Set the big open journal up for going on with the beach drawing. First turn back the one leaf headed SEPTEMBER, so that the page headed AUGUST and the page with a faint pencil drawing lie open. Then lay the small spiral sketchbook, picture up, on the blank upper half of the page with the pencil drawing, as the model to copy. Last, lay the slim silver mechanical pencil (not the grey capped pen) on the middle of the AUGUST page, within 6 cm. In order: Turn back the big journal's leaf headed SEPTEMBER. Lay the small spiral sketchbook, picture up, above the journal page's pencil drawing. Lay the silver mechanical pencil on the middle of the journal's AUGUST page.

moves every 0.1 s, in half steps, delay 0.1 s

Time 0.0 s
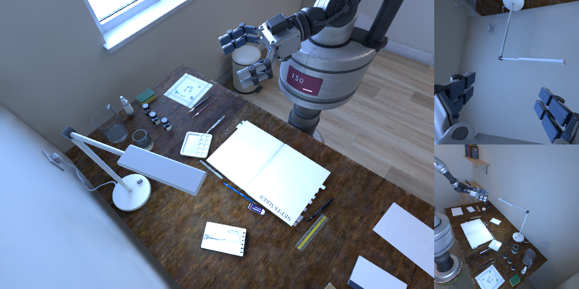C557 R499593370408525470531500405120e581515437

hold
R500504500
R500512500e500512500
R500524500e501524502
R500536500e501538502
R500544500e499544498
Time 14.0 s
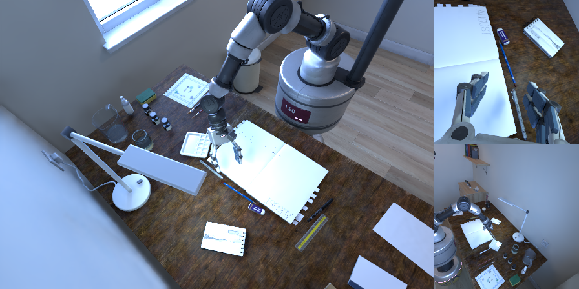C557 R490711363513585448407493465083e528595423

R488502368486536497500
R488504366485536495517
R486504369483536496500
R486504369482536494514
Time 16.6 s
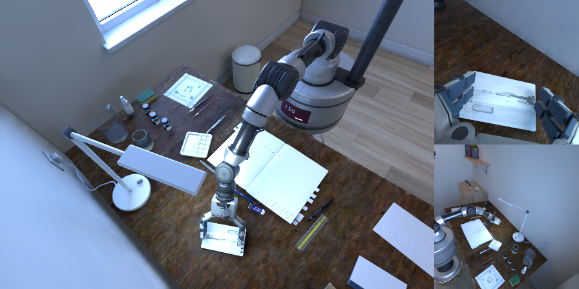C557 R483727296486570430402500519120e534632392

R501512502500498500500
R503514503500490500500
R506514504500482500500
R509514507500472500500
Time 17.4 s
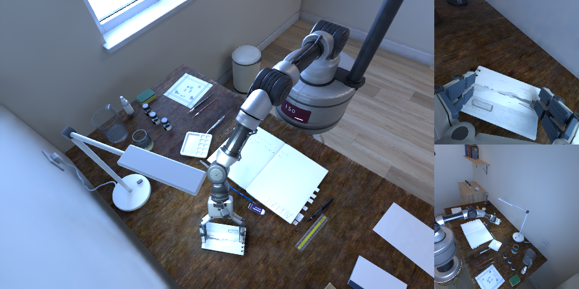C557 R485728297503569428400500497120e530640394

R512514512500462500500
R508514510502474499500
hold
hold
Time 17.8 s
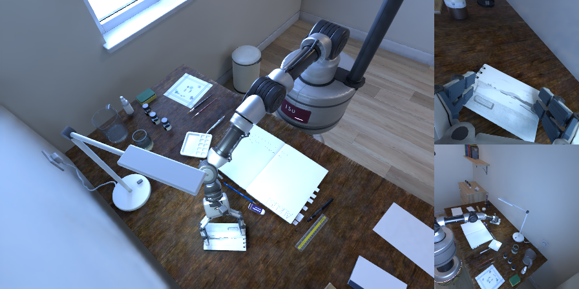C557 R486728298519569430403500474120e528651396

R505514502500498500500
hold
hold
R505482502
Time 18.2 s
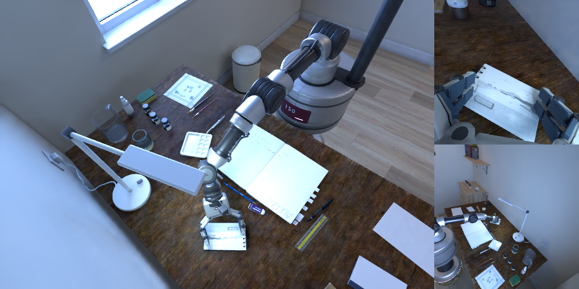C557 R486728298519569430404500474120e528652396

R506452504503496503500
R506434504510484518500
R509440505517472534500
R509460505520466544500
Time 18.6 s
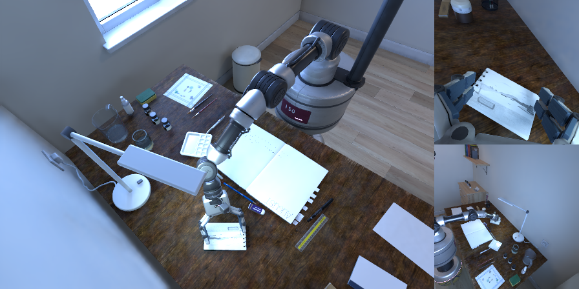C557 R487720299519572433405496469120e528642396

R509472505523466545500
R509482507524464546500
R509488505526464546500
R509488505526464546500
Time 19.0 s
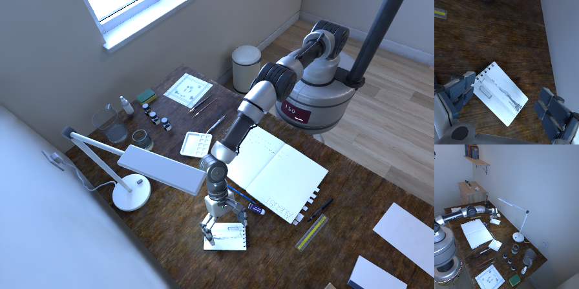C557 R489714300508586449420475445120e534632392

R507488506525464544500
R509490505525464544500
R507494506527464543500
R508492503527464543500
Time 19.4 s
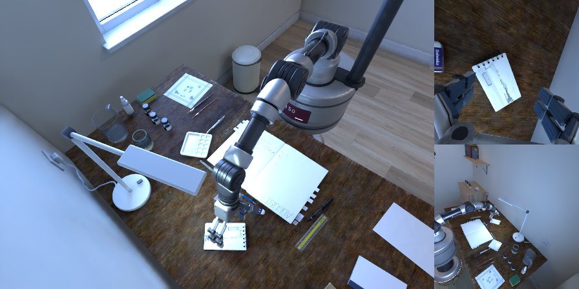C557 R490712301491593465447466422120e541627388

R507492506526464541500
R509492505526462541500
R507492506528462540500
R508492503528462540500
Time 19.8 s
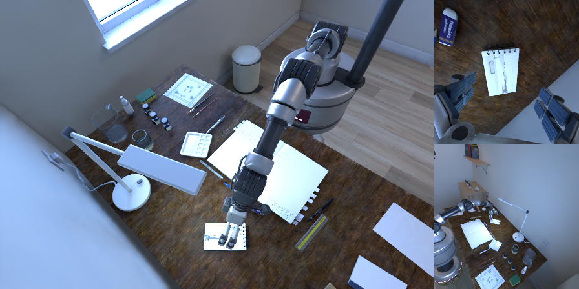C557 R492710302471593478480471406120e548623384

R506490504530462540500
R509492505529460538500
R507494506527462534500
R505496502518476523500
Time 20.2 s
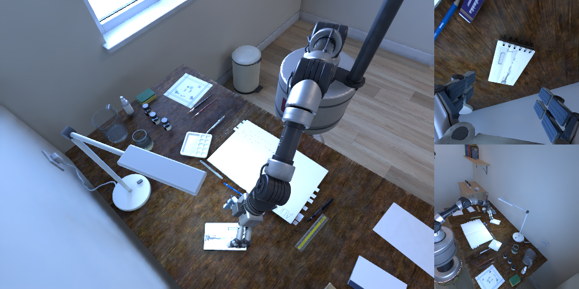C557 R493708303451586485513491401120e556621381

R502496499
hold
hold
R500472500
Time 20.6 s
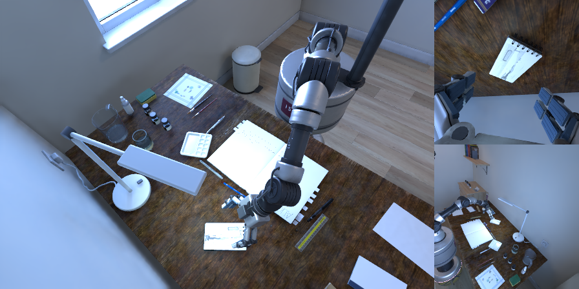C557 R494708303444582487524501403120e558620381

R498450501500498500467
R491466504500494496500
R484508509503490492460
R482540508503488492460
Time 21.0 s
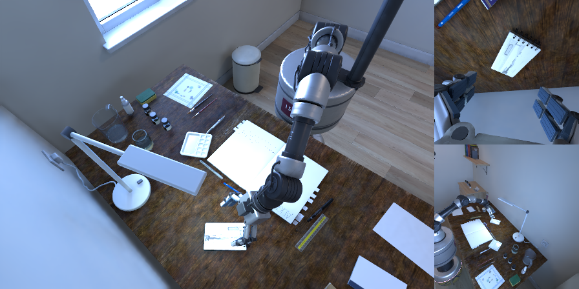C557 R493701304445582485526500403114e558616382

R487546505500490496463
R495532504
hold
R500500500499500498500
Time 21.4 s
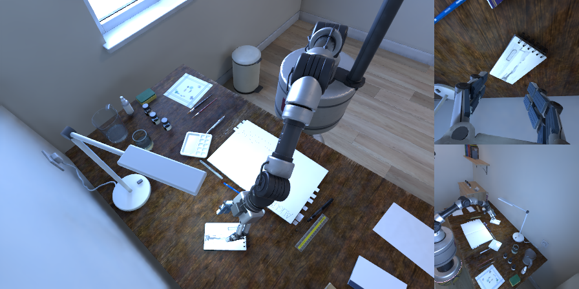C557 R491709305449585483532500405079e555619383

hold
hold
hold
hold
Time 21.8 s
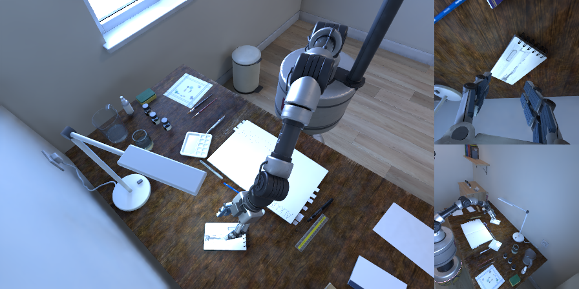C557 R491709305450585483532500405070e554618383

R501500497
hold
hold
hold
R488524496500500500490
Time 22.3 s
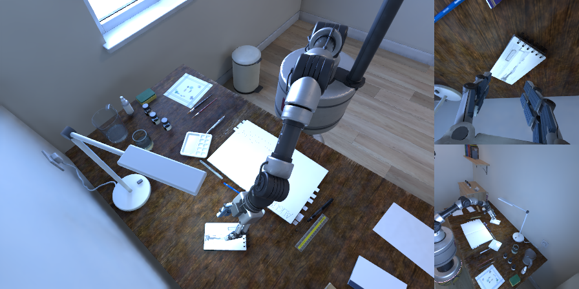C557 R491709305450585483532500405070e554619383

R475548491502500499480
R465568489
R467568488
R480554493499500503500
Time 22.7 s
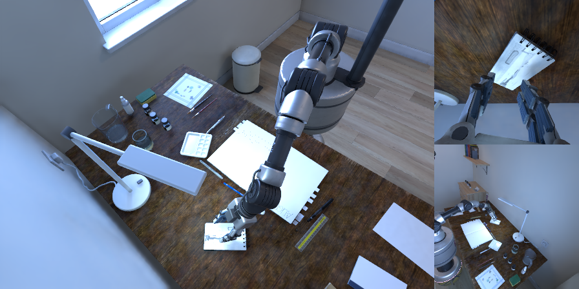C557 R486719303451585484532501405051e552629381

R490538498
R497520499
R501512502
R498512512
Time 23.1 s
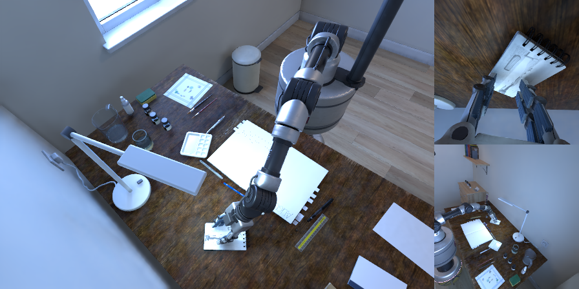C557 R484725302449585483532500405050e550638380

R499512524
R500512541
R501510549
R503510553
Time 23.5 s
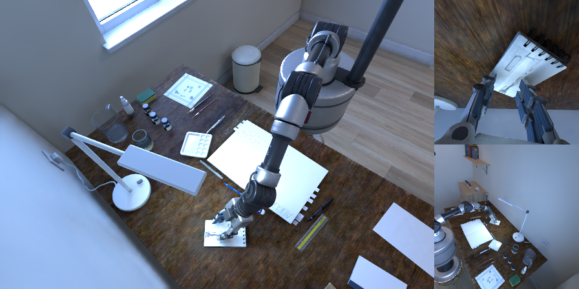C557 R484725307449584482532499405050e550632381

R501510549
R501510534
hold
hold
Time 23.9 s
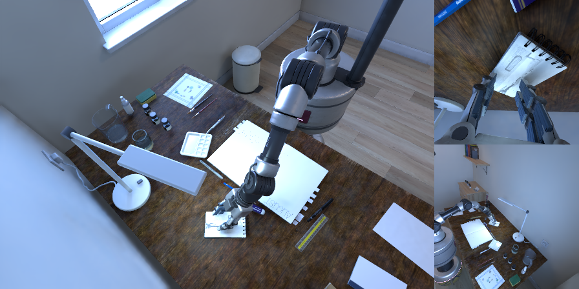C557 R484725314449584482532499405050e549624384

R500480506
R504450505504504498533
R517420493501518497500
R534420488502534495540
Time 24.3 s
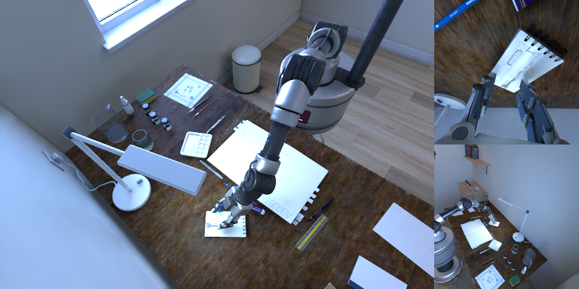C557 R484718314450585484530500405055e550620385

R543442484500546496540
R542468487500546496540
R529490492501532497540
R511498495502512499537
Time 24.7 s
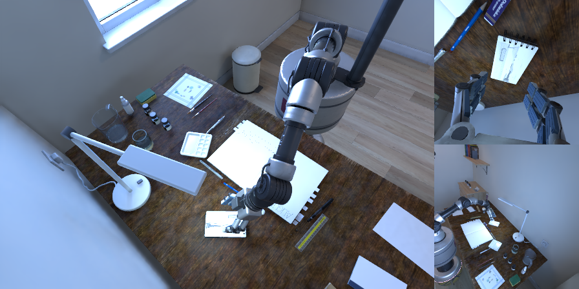C557 R492708311450587499501500400088e555620382

R502500499500502500500
hold
hold
hold
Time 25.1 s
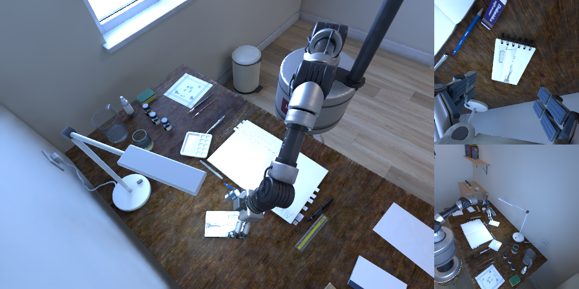C557 R493708311450587501498500400120e556623381

hold
hold
R498500501
hold
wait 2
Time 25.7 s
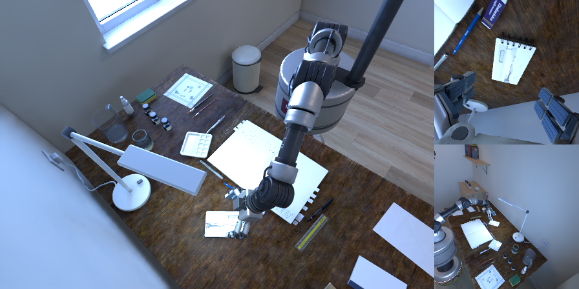C557 R493708311450587501498500400120e556622381

R487526501501500508497
R474552500501502519494
R465578499501502523500
R464578498499500524500
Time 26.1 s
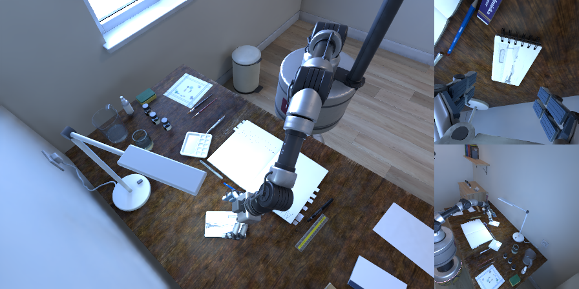C557 R489715311443582502497501400114e556627380

R477566501
R489550500499498507500
R496534500
R500528500499500503500
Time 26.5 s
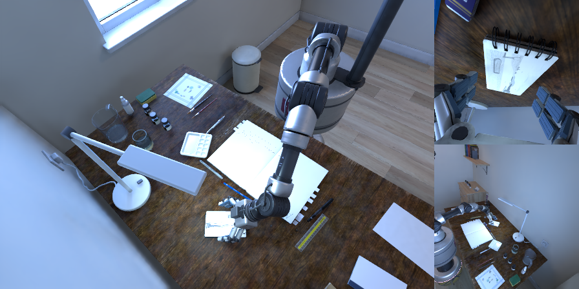C557 R485727311436577501498500400114e555639378

R500516500
hold
hold
R500500500500500500497
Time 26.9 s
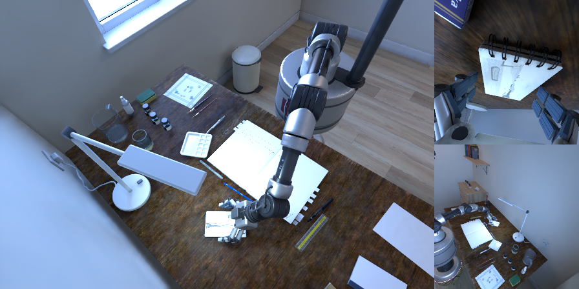C557 R485730311436576501498500400114e555642377

hold
R500500500500500500485
hold
hold
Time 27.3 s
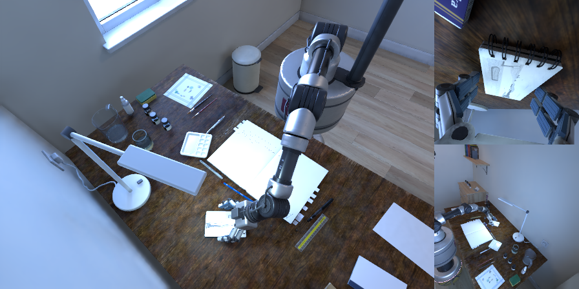C557 R485730311436576501498500400106e555642377

hold
R500500500502500499486
hold
hold
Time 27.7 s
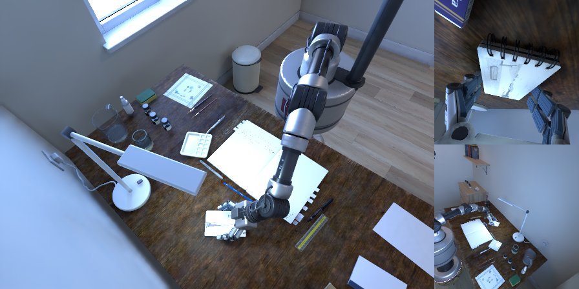C557 R485730311436577502498500400097e555643377

hold
hold
hold
hold
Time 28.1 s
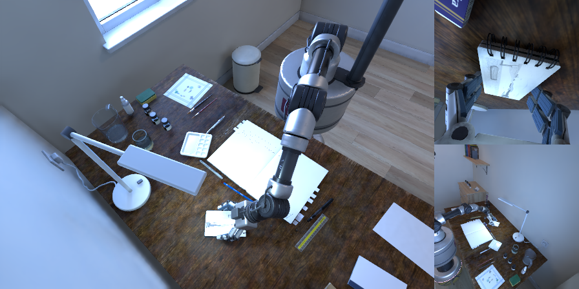C557 R485730311436577501498500400096e555643377

hold
R500472500
R500440504
R503406523500506500500
R506400552500516500500
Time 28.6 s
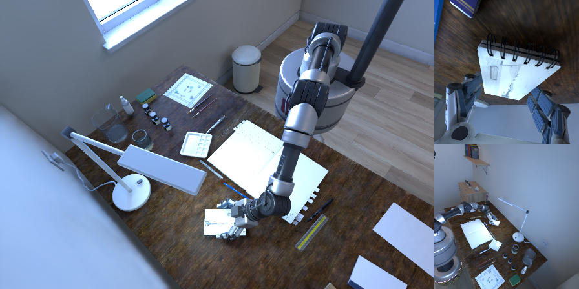C557 R485722312436577502498500400096e555638378

R510412580500524500500
R514436607501530497500
R515466624501536497500
R516484628502538499500
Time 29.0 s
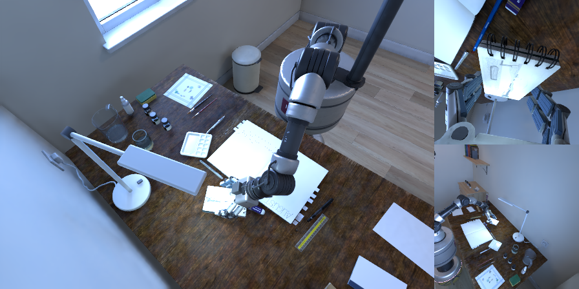C557 R488706329437577512481499402096e557614383

R515498630503538501500
R516500632503538501500
R518504631502538499500
R516510628502538499500
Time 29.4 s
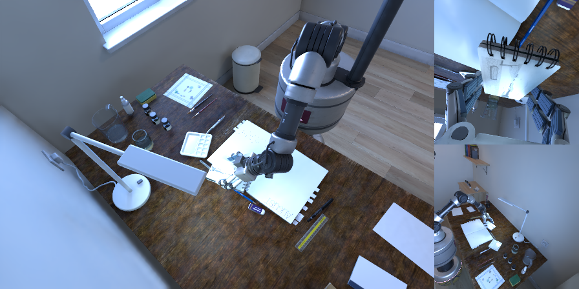C557 R492705356442577528456499410096e556601391

R515530619502534499500
R514548607502532499500
R512552582502524499500
R507542553500516500500
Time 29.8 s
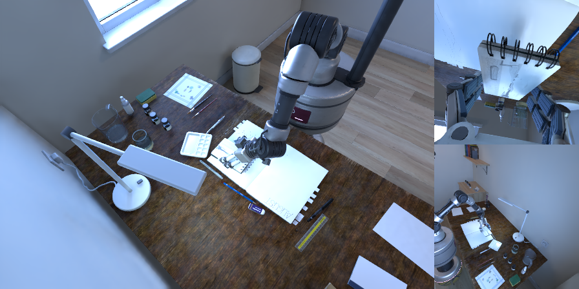C557 R495712379451577541437500423096e553597395

R504522526500508500500
R502508510
hold
R500500500
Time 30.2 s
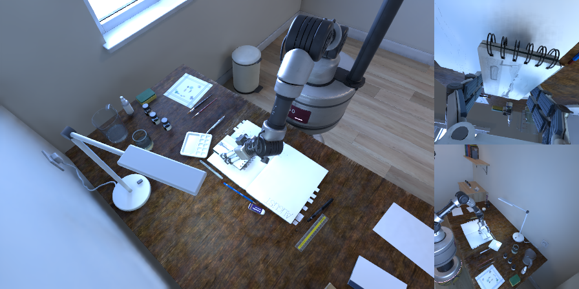C557 R496717384453577543433500426096e551599395

R500504500
R500520500
R500538500
R499542498
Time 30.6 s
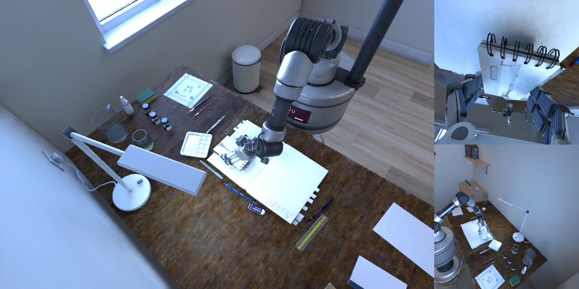C557 R496719384453577543433500426096e550600395

R499534498
R502522499
R500516500
R500508500
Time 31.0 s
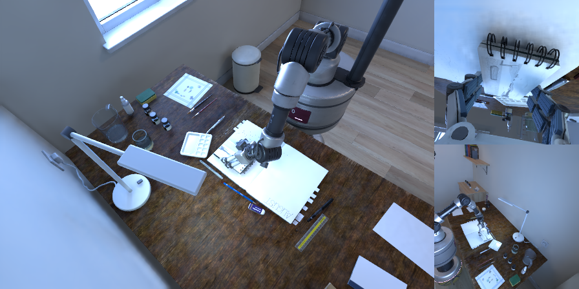C557 R496726384453577543433500426096e549606392

R500504500500500500510
R500500500500500500506
hold
hold
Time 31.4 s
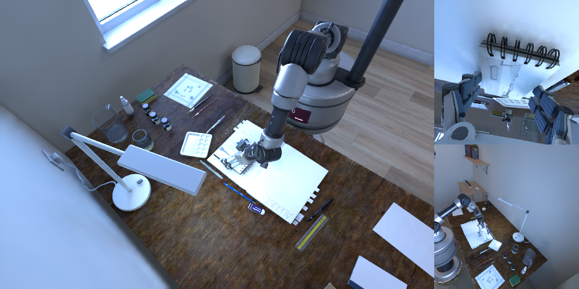C557 R496727384453577543433500426102e548607392

R500500500500500500515
hold
hold
hold
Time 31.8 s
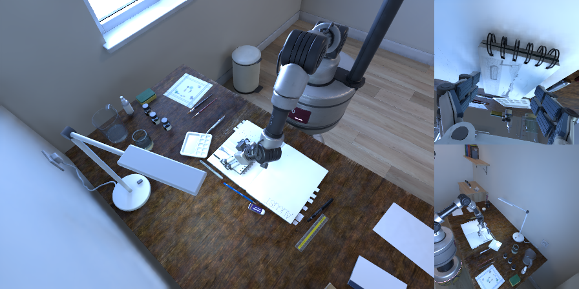C557 R496727384453577543433500426111e548607392

hold
hold
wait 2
R500468504
R496438512498504501494
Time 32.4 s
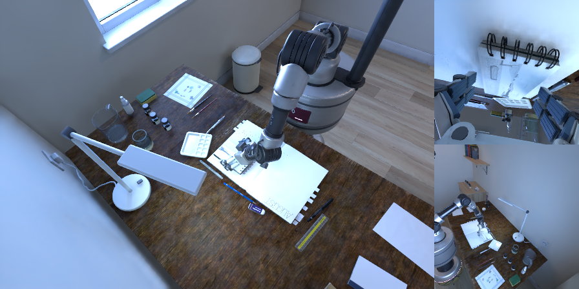C557 R496727384453577543433500426117e548607392

R488424533490520496500
R481436553481536491488
R477462564474548489500
R478482566472554490493
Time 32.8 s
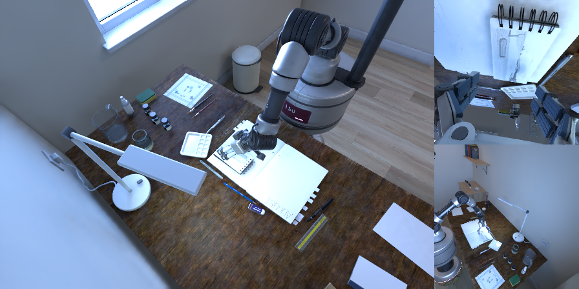C557 R494714390460581543424497435106e548595401

R479496563472556490500
R476498562471556493491
R478498561472554495500
R478498561472554496491
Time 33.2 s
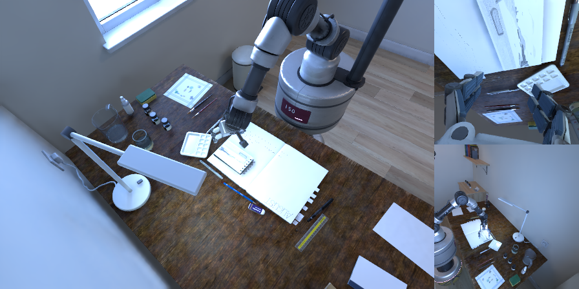C557 R489712403481591536405493470096e540589414

R478500561472556496500
R478500561473556498490
R476498562474556500500
R476498562475556502491
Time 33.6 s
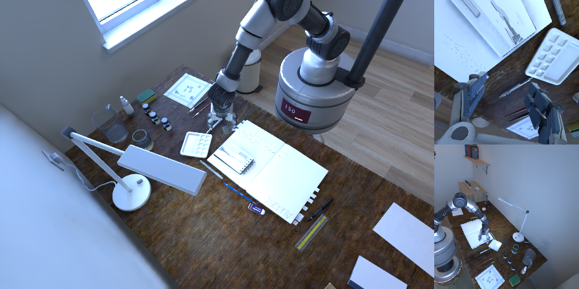C557 R485711416495597522401493511084e534586427

R478500561475556502500
R476498562477556503492
R476498558480552504500
R481498549484544502500
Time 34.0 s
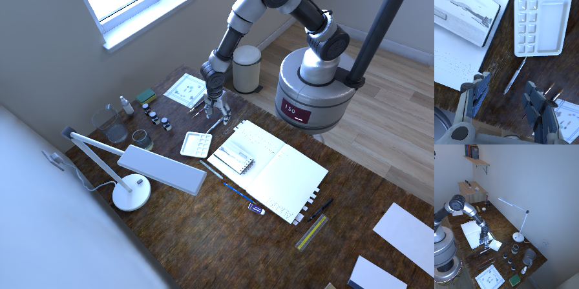C557 R480711429499600505414497550072e531584441

R490500528490526502500
R496500510496510502500
hold
hold
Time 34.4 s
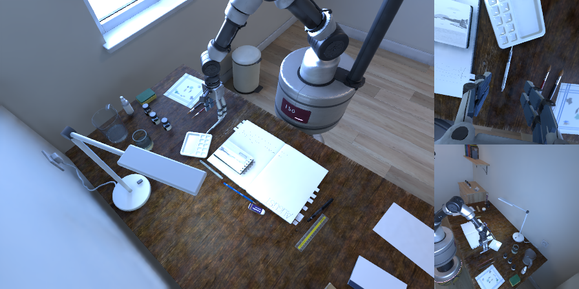C557 R478711435498600497426500568070e530583447

R496516495502498499488
R494530490500498500476
R493542488
R493540488500498500466
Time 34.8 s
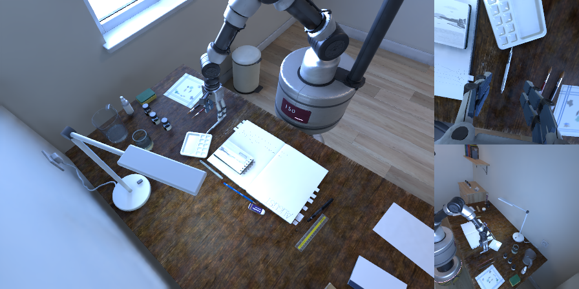C557 R477714434498600497426500567065e528585446

R493542488
R490542487500498500477
R494544492
R495544493
